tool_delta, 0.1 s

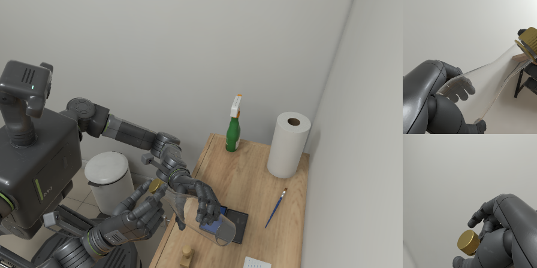R -97 498 387, 58 -22 79, 60 -55 -59, 31, tips 15 15 124, 15 79 125, 6 44 74, -10 40 66, -21 39 60. L -22 591 364, -1 12 -99, -74 67 9, 40, tips 16 -18 123, 21 -74 124, 4 -72 125, -12 -76 121, -28 -83 109. Camera 1666, 0 67 74, 100 0 0

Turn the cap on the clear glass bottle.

R500500505500500500494t500504500i500495500m500500500r500500500l500500500 L501500500500500500485t501468492i499519496m500512496r500504499l501502500
